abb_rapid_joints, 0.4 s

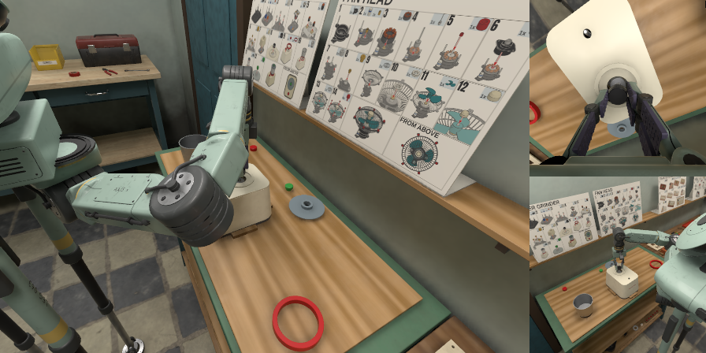R joints 62 106 -68 117 -66 101 -92, 617 3 186, 0 0 -100, 47 89 0, 30. Torso joints 620. Base. Camera 365 -591 615, 40 71 -58, 88 -47 3
MoveAbsJ [61.6,105.5,-68.3,116.9,-65.9,101.4,-91.6], vmax, fine, tool0;
g_MoveTo 30.0;
Set_torso [619.7];
Set_base [0.0,0.0,0.0];

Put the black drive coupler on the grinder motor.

MoveAbsJ [61.9,104.5,-69.5,118.5,-67.0,100.2,-90.9], vmax, fine, tool0;
g_MoveTo 21.8;
Set_base [0.0,-0.1,0.0];
